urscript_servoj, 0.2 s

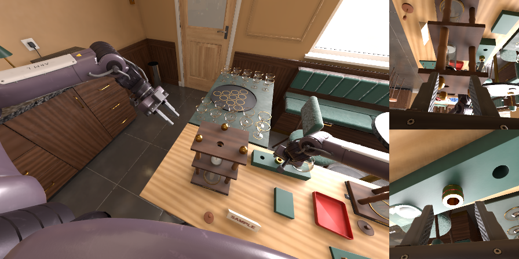R joints 88 57 -119 91 -48 -24 151, 552 -378 113, 36 -21 -91, 50 86 0, 54. L joints 116 62 -112 101 -59 50 43, 475 170 387, -12 -70 -71, 99 -17 0, 40. Torso joints 777. Base. Head 11 49. Camera 133 15 745, 64 13 -76, 19 -98 0
servoj([1.5427, 1.0010, -2.0771, 1.5921, -0.8307, -0.4108, 2.6396]) # right
rq_move(131) # right
servoj([2.0237, 1.0778, -1.9497, 1.7569, -1.0366, 0.8648, 0.7528]) # left
rq_move(163) # left
set_torso([0.777])
set_base([0.000, 0.000, 0.0000])
set_head([0.1949, 0.8537])

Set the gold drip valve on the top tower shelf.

servoj([1.5302, 0.9934, -2.0775, 1.5758, -0.8173, -0.4081, 2.6327]) # right
set_base([0.000, 0.000, 0.0002])
